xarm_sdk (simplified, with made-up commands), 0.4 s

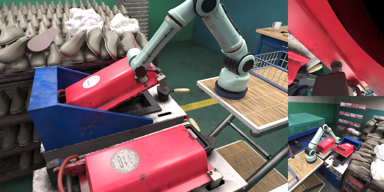R 715 -219 1011, -34 -8 -94, -31 -93 19, 0. Camera 1069 607 1558, -31 -77 -56, -93 37 1
arm.set_servo_cartesian([714.7, -219.2, 1010.8, 168.5, 17.1, -21.9])
arm.set_gripper_position(0)

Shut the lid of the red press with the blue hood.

arm.set_servo_cartesian([694.2, -217.3, 914.3, 172.4, 5.9, -20.9])
